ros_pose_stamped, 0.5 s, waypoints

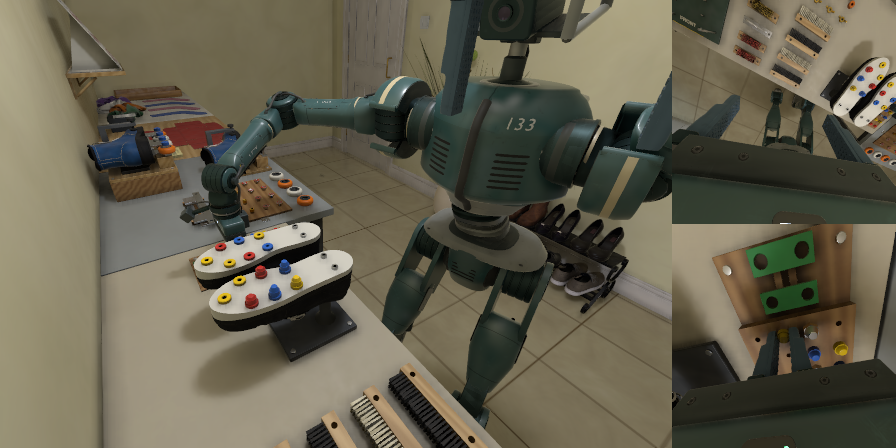R 410 -430 32, 0 1 -100, -27 -96 -1, 15. L 470 152 481, 0 0 -100, 0 -100 0, 110. Base. Camera 728 203 527, -63 -58 -52, -68 74 1
right_pose: {position: {x: 0.4097, y: -0.4300, z: 0.0320}, orientation: {x: -0.991, y: 0.136, z: 0.001, w: 0.005}}
right_gripper: {position: 0.0151}
left_pose: {position: {x: 0.4704, y: 0.1515, z: 0.4814}, orientation: {x: 1.000, y: 0.000, z: 0.000, w: 0.000}}
left_gripper: {position: 0.1100}
base: {forward: 0.0000, left: 0.0000, turn_left: 0.000}

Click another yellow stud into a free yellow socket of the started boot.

right_pose: {position: {x: 0.4242, y: -0.4021, z: 0.1682}, orientation: {x: -0.991, y: 0.136, z: 0.001, w: 0.005}}
right_gripper: {position: 0.0000}
